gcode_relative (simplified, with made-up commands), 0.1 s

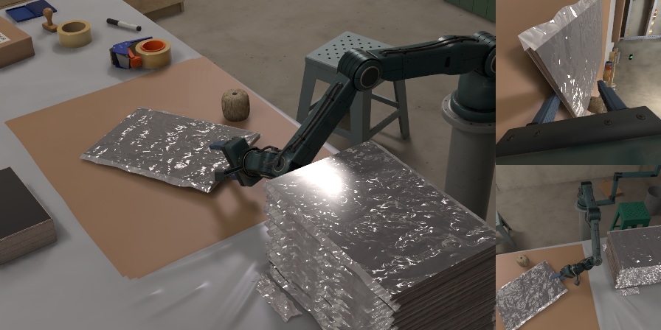R 549 -302 50, 2 -90 -43, 21 -42 88, 70. Camera 1391 1112 1198, -44 -68 -58, -82 57 -4

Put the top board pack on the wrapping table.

G91 G1 X-3.4 Y6.0 Z0.3 A0.0 B0.0 C0.0 S69.6
